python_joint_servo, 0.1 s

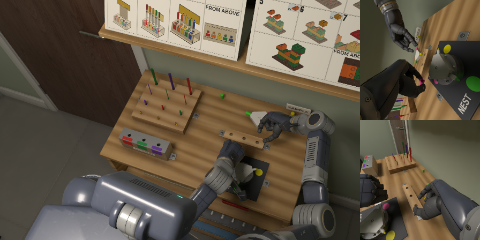R joints 22 55 -47 44 86 -76 -30, 584 -84 78, -40 42 -81, 72 69 0, 14, tips 16 26 124, 15 68 126, 6 43 74, -10 40 66, -22 39 60. L joints -94 27 66 94 -53 -60 -6, 479 8 56, 29 44 -85, -90 42 -9, 2, tips 15 -35 124, 16 -59 125, 7 -44 67, -10 -41 59, -22 -41 53. Torso joints 610. Base. Camera -105 -265 1445, 41 30 -86, 38 -91 -14
right.servo_j([0.390, 0.968, -0.827, 0.773, 1.494, -1.332, -0.519])
right.gripper.move(0.014)
right.move_thumb(0.016, 0.026, 0.124)
right.move_index(0.015, 0.068, 0.126)
right.move_middle(0.006, 0.043, 0.074)
right.move_ring(-0.010, 0.040, 0.066)
right.move_little(-0.022, 0.039, 0.060)
left.servo_j([-1.642, 0.468, 1.158, 1.644, -0.925, -1.048, -0.111])
left.gripper.move(0.002)
left.move_thumb(0.015, -0.035, 0.124)
left.move_index(0.016, -0.059, 0.125)
left.move_middle(0.007, -0.044, 0.067)
left.move_ring(-0.010, -0.041, 0.059)
left.move_little(-0.022, -0.041, 0.053)
torso.move(0.610)
base.move(0.000, 0.000, 0.000)

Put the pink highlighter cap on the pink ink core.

right.servo_j([0.373, 0.992, -0.858, 0.742, 1.529, -1.321, -0.538])
right.gripper.move(0.015)
right.move_thumb(0.015, 0.026, 0.124)
right.move_index(0.015, 0.068, 0.125)
right.move_middle(0.006, 0.044, 0.074)
right.move_ring(-0.010, 0.040, 0.067)
right.move_little(-0.021, 0.040, 0.060)
left.servo_j([-1.623, 0.407, 1.035, 1.569, -1.051, -1.068, -0.018])
left.gripper.move(0.000)
left.move_thumb(0.015, -0.040, 0.122)
left.move_index(0.017, -0.055, 0.124)
left.move_middle(0.007, -0.044, 0.066)
torso.move(0.609)
